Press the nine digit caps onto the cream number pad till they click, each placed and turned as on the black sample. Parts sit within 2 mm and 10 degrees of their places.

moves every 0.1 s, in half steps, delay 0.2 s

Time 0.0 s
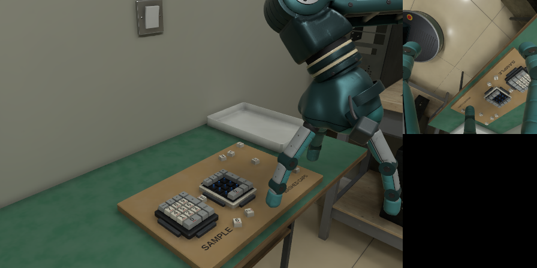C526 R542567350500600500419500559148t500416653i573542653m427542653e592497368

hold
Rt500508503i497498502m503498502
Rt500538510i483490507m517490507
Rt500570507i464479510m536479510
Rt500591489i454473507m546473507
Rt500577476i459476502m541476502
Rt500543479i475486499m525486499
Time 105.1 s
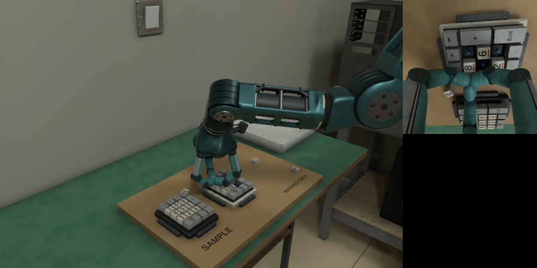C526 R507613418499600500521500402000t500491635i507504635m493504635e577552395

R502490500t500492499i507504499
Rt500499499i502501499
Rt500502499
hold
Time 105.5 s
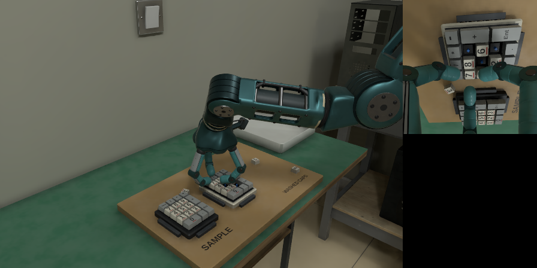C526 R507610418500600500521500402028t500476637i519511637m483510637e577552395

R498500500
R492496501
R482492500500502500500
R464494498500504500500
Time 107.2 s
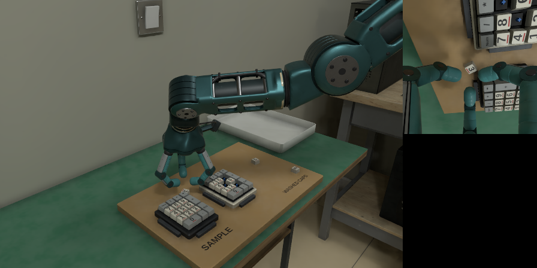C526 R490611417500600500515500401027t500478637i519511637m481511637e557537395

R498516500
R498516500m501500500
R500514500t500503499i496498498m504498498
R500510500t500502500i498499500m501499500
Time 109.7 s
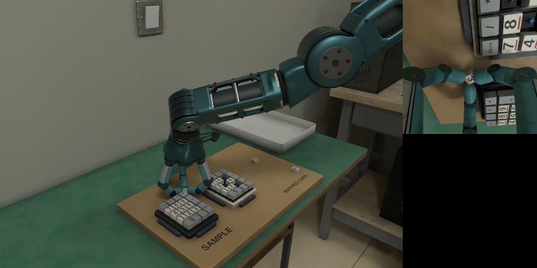C526 R491617417500600500515500401015t500484637i513507636m486508637e554533395

R514458498500536516500i489494492m513492490
R518462500501552526500
R524474501498566534500
R528484499494574539500
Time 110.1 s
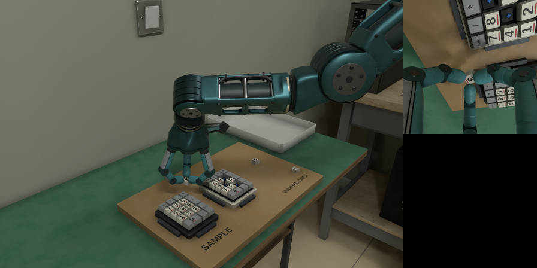C526 R491610417494600501501501400015t500484637i513507636m486508637e560540394

R528490499487578542500
R528494501483578542500
R528498503476576541500
R528500501472574541500
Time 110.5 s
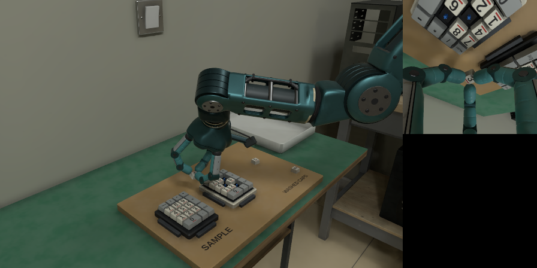C526 R497605417466594507448487415015t500484637i513507636m486508637e572549394

R526500501466572538500
R526500501462572536500
R526498501457572531500
R528496501453572527500t500510493m514492489
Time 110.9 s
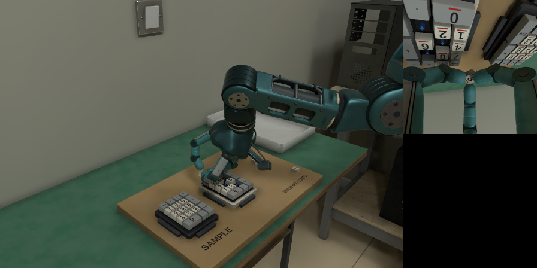C526 R502605417446583512422455457015t500484637i513507636m486508637e583555395

R527496503448570522500
R527498503447570514500
R524502501446570506500
R524504501445570498500
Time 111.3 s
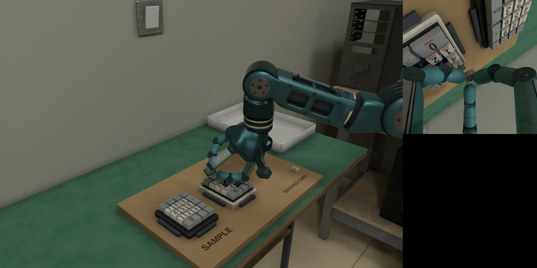C526 R507604417438577515425436517015t500484637i513507636m486508637e592558396

R524504501446570488500
R522502502447572480500
R520502502453572473500
R518502502458572468500
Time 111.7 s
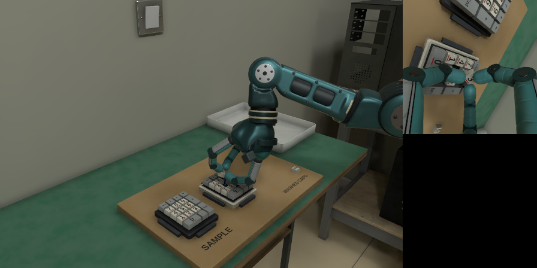C526 R513605417449585514446456572015t500484637i513507636m486508637e594559399

R518504502464572464500
R518508502468572461500i490494493
R516510502476568462500
R514512502482558468500
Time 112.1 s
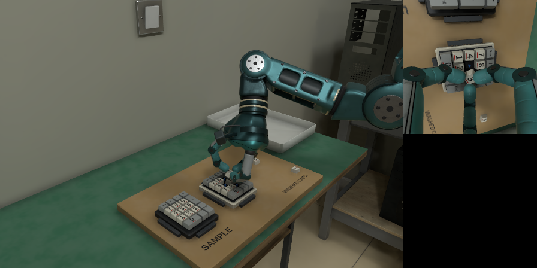C526 R517606418476597507485489598015t500484637i513507636m486508637e589557404

R512510501489542477500
R508510501494528485500
R504508500
R502506500500504498500
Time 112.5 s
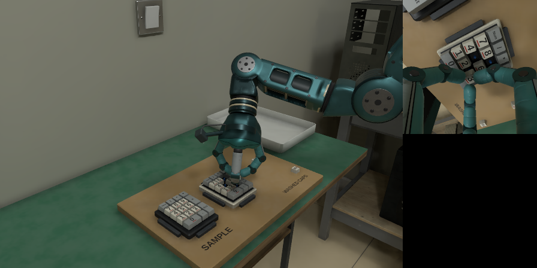C526 R521608418498600501521500598015t500484637i513507636m486508637e585554406

hold
hold
hold
R500504500498500498500t500508495i493496496m512494491
R500508500t500507495i495497497m510495492
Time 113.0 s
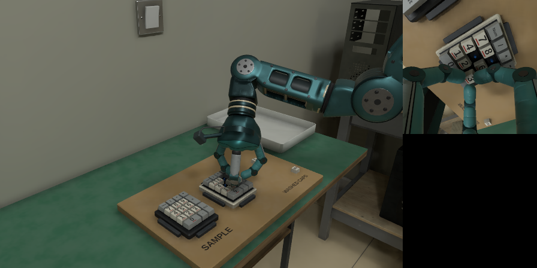C526 R521609418501600500525500597015t500484637i513507636m486508637e585554407

R498512502498500498500t500506496i496498498m509496493
R498512502t500505497i497499499m508496494
R500510500t500504497i498499499m507497495
Rt500503498m505498496
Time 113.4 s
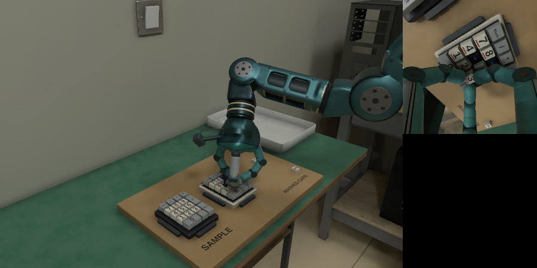C526 R521611418502600499525501597015t500484637i513507636m486508637e584554407

Rt500501500i499500500m502499499
R500500500t500499500i501500500m499500500
Rt500498500i501501500m499501500
Rt500497500i502501500m498501500
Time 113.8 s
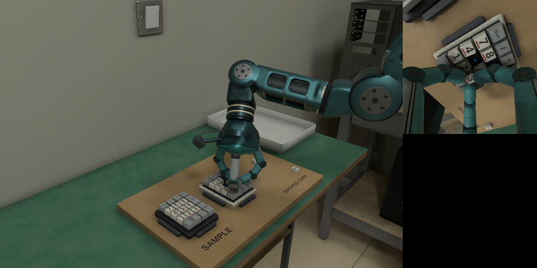C526 R521612418502600499525501597015t500484637i513507637m486508637e584554407

Rt500499500i502501500
hold
hold
R500498500502500502500
R500496500502500504500t500504500i497498500m503498500
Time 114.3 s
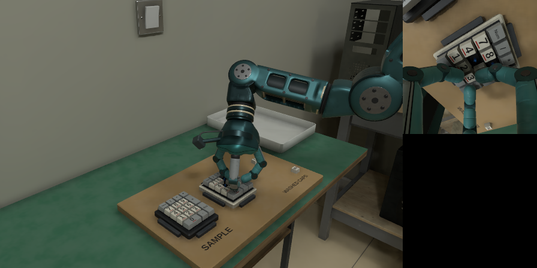C526 R521612418502600499525501597019t500482637i515509637m485509637e584554407

Rt500506500i495497500m505497500
hold
Rt500505499i496498499m505497499
Rt500505497i493496496m507496495
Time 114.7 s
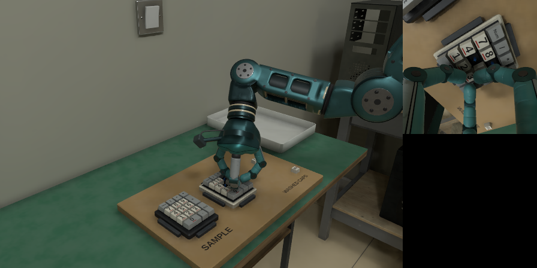C526 R521612418500600500525500597011t500486637i512507637m488507637e585554407

Rt500502500i498499500m502499500
Rt500503497i495497496m505497496
R500506500t500499501i501500501m499500501
R500514500
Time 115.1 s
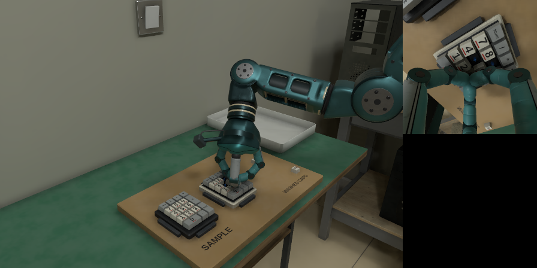C526 R521612418500600500525500597002t500491636i508505636m492505636e585554407

R500520500
R500522500
R500522500
R500518500
